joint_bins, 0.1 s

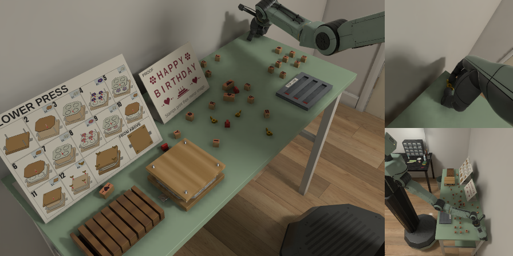R joints 6 47 44 -27 -58 71, 874 -138 -2, 27 12 -96, 46 -89 2, 10, tips 23 35 129, 24 77 130, 8 52 89, -14 48 80. Torso joints 581. Base. Camera -182 921 823, 60 -41 -69, -57 -82 -1

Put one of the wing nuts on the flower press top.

128 128 128 128 128 128 14 128 128 128 128 126 128 128 128 128 128 128 128 128 128 128 128
